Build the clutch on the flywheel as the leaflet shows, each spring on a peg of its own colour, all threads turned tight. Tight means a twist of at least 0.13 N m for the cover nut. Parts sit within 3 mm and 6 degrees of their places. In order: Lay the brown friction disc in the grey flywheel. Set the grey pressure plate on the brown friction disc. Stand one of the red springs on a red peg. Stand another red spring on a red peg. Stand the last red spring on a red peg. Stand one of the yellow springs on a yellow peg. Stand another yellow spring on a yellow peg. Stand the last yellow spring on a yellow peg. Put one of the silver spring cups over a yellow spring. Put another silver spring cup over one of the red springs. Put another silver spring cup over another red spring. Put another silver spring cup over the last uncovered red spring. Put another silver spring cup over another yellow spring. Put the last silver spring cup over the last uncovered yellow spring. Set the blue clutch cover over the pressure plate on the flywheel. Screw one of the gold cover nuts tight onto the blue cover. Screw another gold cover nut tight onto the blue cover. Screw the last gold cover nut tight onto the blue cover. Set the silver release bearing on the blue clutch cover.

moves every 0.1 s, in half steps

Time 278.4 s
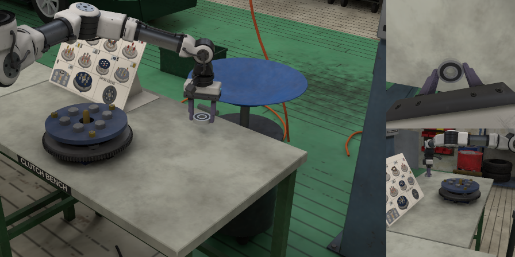C528 R508693622500600501403500523057e421612619

R399460475e403456532
R397466472e404462524
R398466474e404464516
R398462474e405462511
R398460474e406460505
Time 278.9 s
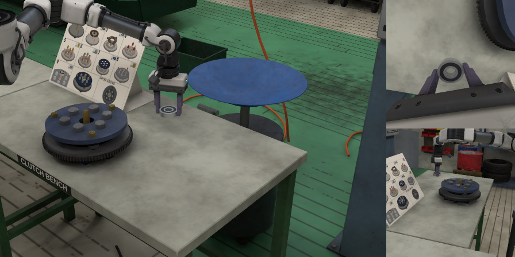C528 R482684615500600501403500523057e395602624

R398462474e406462498
R401464474e404464492
R400464473e402464486
R400462473e402464479
R398464474e399466471
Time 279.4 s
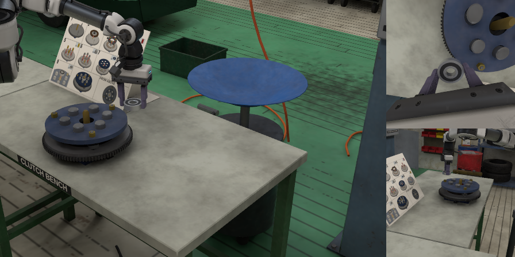C528 R455674607500600501403500523057e370592621

R399464475e397468465
R399464475e396470456
R401466474497500500500e395474449
R408482474e404484448
R422498479e422492452
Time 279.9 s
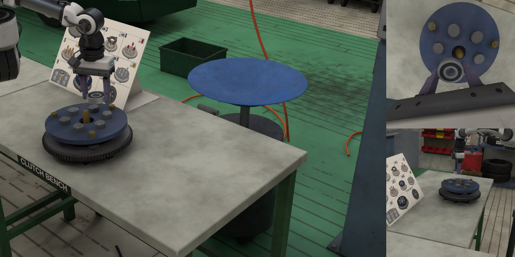C528 R430667601501600500403501523057e343585610

R453516489e456504472
R483524497
R497518500
R500506500
hold
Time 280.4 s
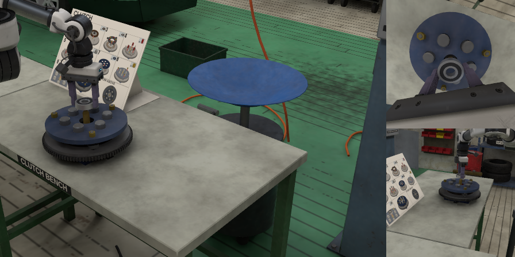C528 R423671599500600500403500523057e337587606

hold
hold
R500512500501500502500
R500524497
R502534499
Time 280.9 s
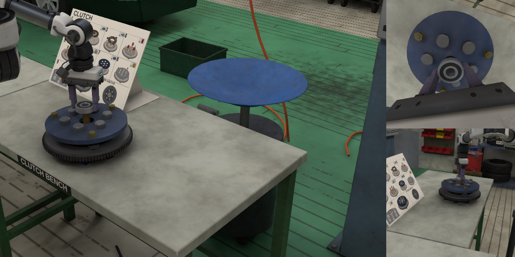C528 R423674599499600500403499523057e338588608

R500536500502500499500
R500534500
R499532498
R500536500
R500536500e509516509
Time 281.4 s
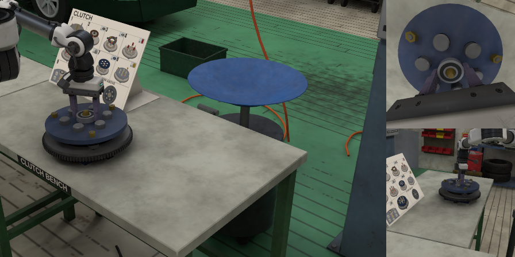C528 R423682599500600501403500523057e339593610

R500532500e510514508
R499530498e507514507
R499532498
R499528498
R499518498
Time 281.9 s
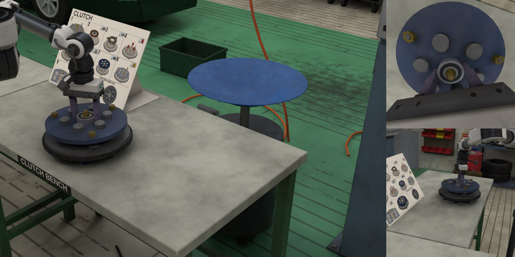C528 R423683599500600501403500522057e340593611

R499508498
R499500498
R499494498
R499492498
hold
hold
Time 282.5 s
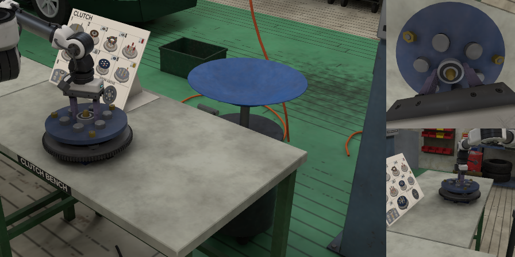C528 R423683599500600501403500523057e340593610

R500496500500500500511
hold
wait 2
R500502500
hold
hold
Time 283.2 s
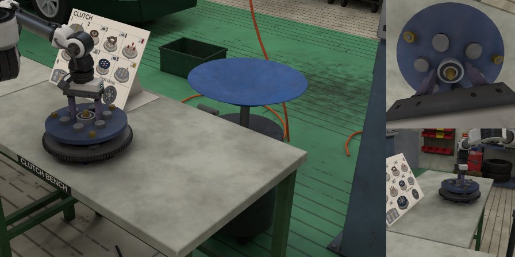C528 R423683599500600501403500523068e340593610

hold
R500490500
R500476500
R500454500
R500436500
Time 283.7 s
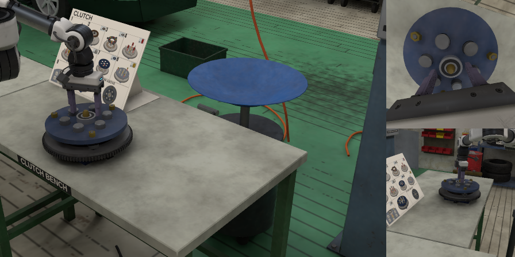C528 R424676599500600501403500523068e339590609

R498420501e487454475
R500412500e484472477
R500416500e481498484
R500426500e486500488
R498446501
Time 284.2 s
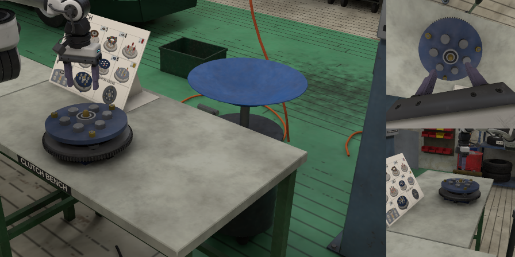C528 R423654599500600501403500523068e334584603

R500468500
R501486502
hold
hold
R500500500
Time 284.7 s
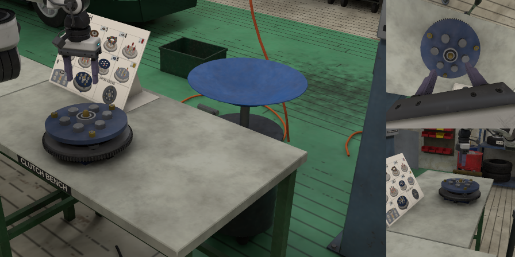C528 R423652599500600501403500523068e334583603

hold
hold
hold
hold
hold
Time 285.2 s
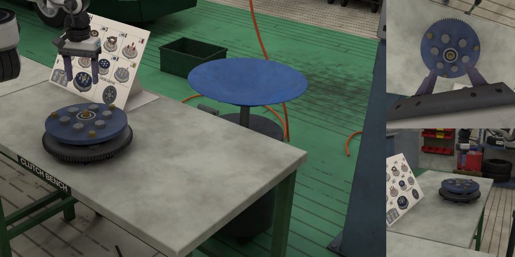C528 R423651599500600501403500523068e334583603

done
